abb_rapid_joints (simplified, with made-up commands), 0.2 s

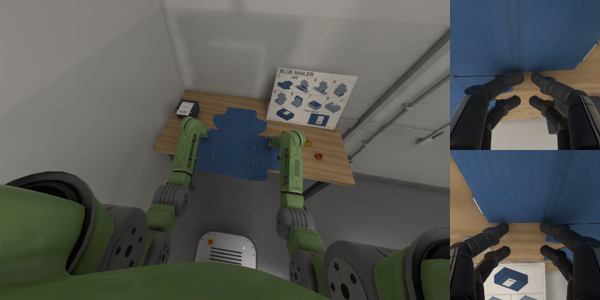R joints 1 -1 35 73 25 -88 -62, 643 -207 895, 56 -2 -83, 5 100 1, 40, tips 18 -29 146, 18 28 146, -18 29 146, -18 -29 146. L joints 2 -4 52 54 20 -77 -73, 667 230 894, 58 6 -81, 2 100 8, 8, tips 18 15 147, 18 -9 145, -18 -13 146, -18 14 147. Torso joints 745. Base. Head 8 56. Camera 101 11 1580, 55 8 -83, 14 -99 0
T_ROB_R: MoveAbsJ [0.9,-1.0,35.4,73.2,25.3,-87.9,-62.3], v10, fine, tool0;
T_ROB_R: g_MoveTo 40.5;
T_ROB_R: Set_thumb [18.2,-28.6,146.4];
T_ROB_R: Set_index [18.4,27.9,146.2];
T_ROB_R: Set_middle [-18.4,29.4,146.5];
T_ROB_R: Set_ring [-18.4,-29.4,146.5];
T_ROB_L: MoveAbsJ [2.3,-4.4,51.5,53.8,19.7,-77.0,-73.3], v10, fine, tool0;
T_ROB_L: g_MoveTo 8.3;
T_ROB_L: Set_thumb [18.4,15.1,147.1];
T_ROB_L: Set_index [18.4,-9.2,144.8];
T_ROB_L: Set_middle [-18.4,-13.4,146.2];
T_ROB_L: Set_ring [-18.4,14.1,146.7];
Set_torso [745.4];
Set_base [0.0,0.0,0.0];
Set_head [8.1,56.0];

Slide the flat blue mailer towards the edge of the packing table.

T_ROB_R: MoveAbsJ [4.1,-6.4,36.9,77.5,27.5,-89.3,-65.1], v200, fine, tool0;
T_ROB_R: g_MoveTo 47.3;
T_ROB_R: Set_thumb [18.4,-30.5,146.3];
T_ROB_R: Set_index [18.4,32.6,146.9];
T_ROB_R: Set_middle [-18.4,29.7,146.6];
T_ROB_R: Set_ring [-18.4,-29.7,146.5];
T_ROB_L: MoveAbsJ [-0.8,-11.4,54.6,58.5,18.6,-79.0,-69.4], v200, fine, tool0;
T_ROB_L: g_MoveTo 21.1;
T_ROB_L: Set_thumb [19.1,14.2,147.1];
T_ROB_L: Set_index [18.4,-23.2,149.8];
T_ROB_L: Set_middle [-18.4,-13.5,146.3];
T_ROB_L: Set_ring [-18.4,13.4,146.3];
